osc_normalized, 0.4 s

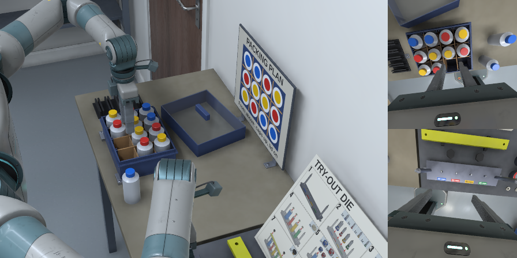R 417 -315 216, 0 0 -100, 0 -100 0, 128. L 435 266 151, 0 0 -100, 5 -100 0, 43. Base. Camera 211 -1056 1228, 24 73 -64, 95 -30 1

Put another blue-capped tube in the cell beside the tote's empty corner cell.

[-0.002, -0.003, 0.000, 0.000, 0.000, 0.000, -1.00, 0.171, -0.537, 0.003, 0.000, 0.000, 0.000, 0.34, 0.000, 0.000, 0.000]
